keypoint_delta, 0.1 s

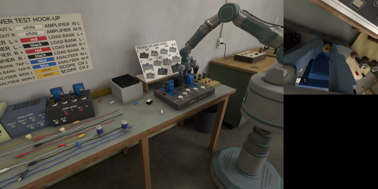R 356 533 1210, 6 100 5, 80 -7 60, 23. Base. Camera 589, -3 49 87, 100 7 0

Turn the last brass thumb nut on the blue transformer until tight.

R500500500507500508491502491 B500500500
